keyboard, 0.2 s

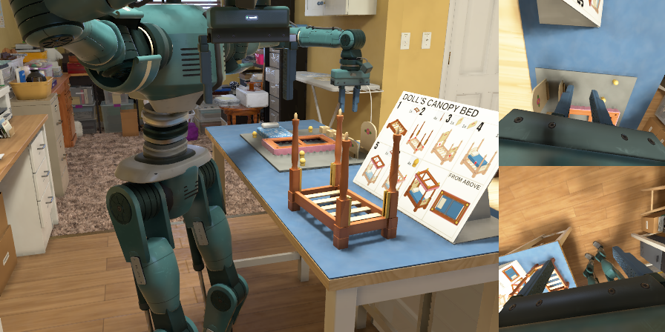R -2 101 679, 0 100 0, -98 0 -22, 110. L 309 264 1431, 0 100 0, -99 0 -13, 31. Base. Camera 462, 0 30 95, 100 1 0

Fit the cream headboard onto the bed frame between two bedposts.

L> d26 f10 w36 q2
